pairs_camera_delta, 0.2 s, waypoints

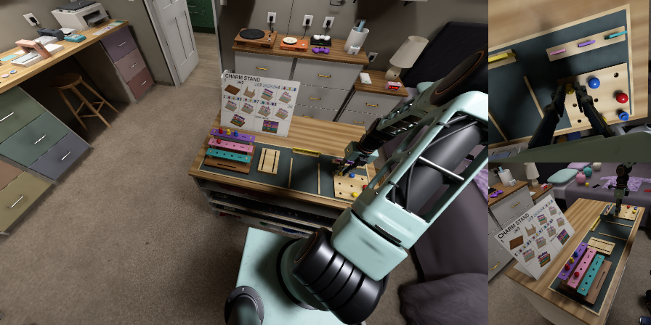R 475 44 791, 0 56 83, 97 20 -13, 22. Base. Camera 731, 0 -56 -83

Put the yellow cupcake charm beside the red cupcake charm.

position x=+0 y=-2 z=-2 grip=-22 | base forward=+0 left=+0 turn_left=+0.0
